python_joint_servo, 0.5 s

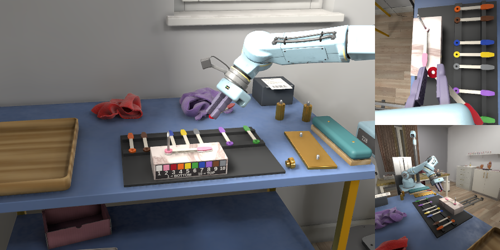R joints -47 64 -78 93 -59 -67 -50, 728 85 143, 64 13 -75, 20 -98 0, 19. Torso joints 439. Camera 960 1059 547, -16 -90 -41, -99 17 1
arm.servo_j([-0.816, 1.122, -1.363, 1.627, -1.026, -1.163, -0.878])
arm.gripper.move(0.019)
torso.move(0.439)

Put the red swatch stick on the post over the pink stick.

arm.servo_j([-0.828, 1.243, -1.434, 1.379, -1.348, -0.990, -0.220])
arm.gripper.move(0.013)
